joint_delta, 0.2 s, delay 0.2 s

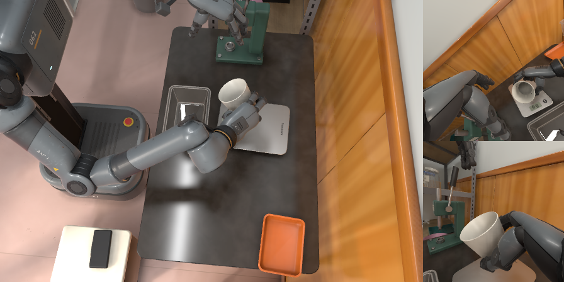R joints 28 26 -4 98 75 -64 -2, 649 -107 148, 2 69 -72, 81 41 42, 66, tips 17 6 124, 27 89 125, 6 88 124, -14 43 57. L joints 97 43 -56 85 -111 94 -121, 570 -24 333, 0 0 -100, -100 0 0, 96, tips 17 13 122, 29 -106 123, 6 -107 125, -18 -107 121. Torso joints 534. Camera 614 -594 1029, -4 39 -92, 100 9 -1

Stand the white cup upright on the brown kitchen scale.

R494441508436419557780485t501510500i500495500m500495500r500500500
